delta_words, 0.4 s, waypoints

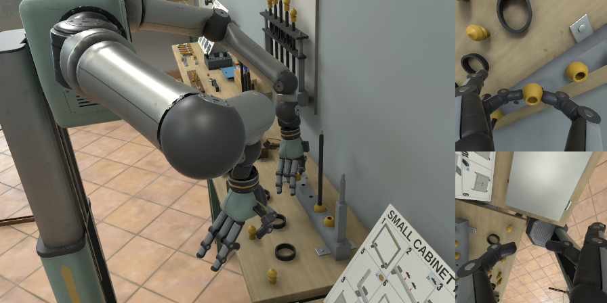R -7 620 726, 0 100 0, -84 0 -55, 44, tips 0 -32 129, 23 96 135, 0 30 131, -23 102 129. L 157 760 1181, 9 99 -12, 53 5 84, 24, tips 0 23 128, 23 -78 145, 0 -18 130, -23 -77 145. Base. Camera 1618, -4 48 88, 100 8 0

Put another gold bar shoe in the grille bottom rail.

R right 0 tipaway 0 open 1t500500500i500504496m500501500r500500501 L right 43 up 2 near 13 cw 2 close 14t500494498i500500500m500510496r500500500 B500500500
